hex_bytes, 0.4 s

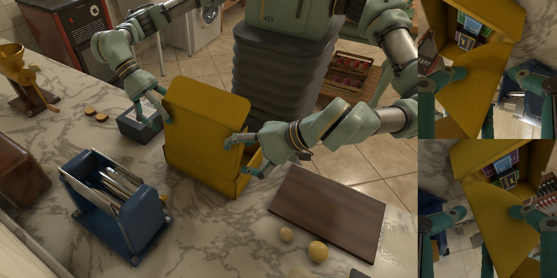R -132 482 545, 57 71 -42, 81 -58 11, 66, tips 0 -41 146, 36 21 147, -35 20 146. L 68 479 414, -62 70 35, 22 58 -78, 66, tips 0 41 147, 36 -21 147, -36 -20 147. Base. Camera 662, -2 72 69, 100 3 0

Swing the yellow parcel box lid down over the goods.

8FE83084E8826F46D187E8008008008008008008008008008F27D585D76E6FC92E8888008008007F380D800800800800800800800
